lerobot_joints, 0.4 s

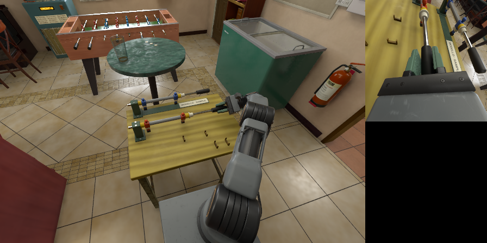R joints 40 71 52 59 106 17, 554 -211 97, 14 95 -26, 86 1 50, 27. Torso joints 407. Camera 15 146 692, 63 -17 -75, -26 -97 0
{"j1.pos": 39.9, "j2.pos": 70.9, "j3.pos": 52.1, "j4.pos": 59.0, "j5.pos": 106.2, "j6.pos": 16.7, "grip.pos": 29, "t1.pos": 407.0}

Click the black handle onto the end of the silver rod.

{"j1.pos": 37.7, "j2.pos": 66.9, "j3.pos": 60.3, "j4.pos": 59.5, "j5.pos": 102.5, "j6.pos": 13.9, "grip.pos": 0, "t1.pos": 407.0}
